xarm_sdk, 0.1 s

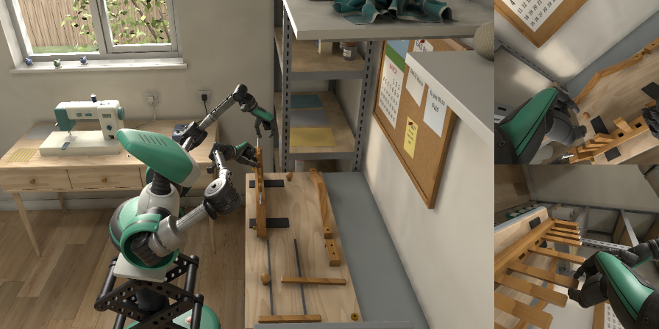R 430 272 248, 82 1 -57, -1 100 1, 9, tips 15 30 124, 15 64 126, 7 45 63, -10 42 56, -22 41 51. L 472 411 308, -1 0 -100, -100 1 1, 16, tips 15 -25 125, 16 -69 125, 6 -43 74, -10 -40 66, -21 -39 60. Base. Camera 420 -1266 1185, -2 85 -52, 100 0 -3
right.set_servo_cartesian([429.7, 272.4, 248.2, 178.6, 55.3, 179.2])
right.set_gripper_position(83)
right.move_thumb(14.7, 30.3, 124.3)
right.move_index(15.2, 64.4, 125.5)
right.move_middle(6.9, 45.0, 62.7)
right.move_ring(-10.2, 41.5, 56.4)
right.move_little(-21.8, 41.3, 51.0)
left.set_servo_cartesian([471.9, 410.6, 307.7, 179.6, -0.3, -90.4])
left.set_gripper_position(139)
left.move_thumb(15.1, -25.4, 124.6)
left.move_index(15.6, -68.6, 125.0)
left.move_middle(6.5, -43.5, 73.9)
left.move_ring(-10.1, -39.9, 66.4)
left.move_little(-21.3, -39.0, 60.0)
base.move(0.0, 0.0, 0.0)

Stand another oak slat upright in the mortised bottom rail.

right.set_servo_cartesian([413.4, 265.6, 257.6, 178.7, 54.6, 179.3])
right.set_gripper_position(141)
right.move_thumb(14.7, 24.3, 124.3)
right.move_index(15.2, 70.4, 125.5)
right.move_middle(6.9, 45.0, 64.7)
right.move_ring(-10.2, 41.5, 57.4)
right.move_little(-21.8, 40.3, 52.0)
left.set_servo_cartesian([471.8, 410.3, 308.0, 179.7, -0.2, -90.4])
left.set_gripper_position(141)
left.move_thumb(15.2, -24.9, 124.1)
left.move_index(15.5, -68.8, 125.0)
left.move_middle(5.7, -43.4, 73.8)
left.move_ring(-10.2, -40.0, 66.5)
left.move_little(-21.2, -39.7, 59.3)
base.move(0.0, -0.1, 0.0)
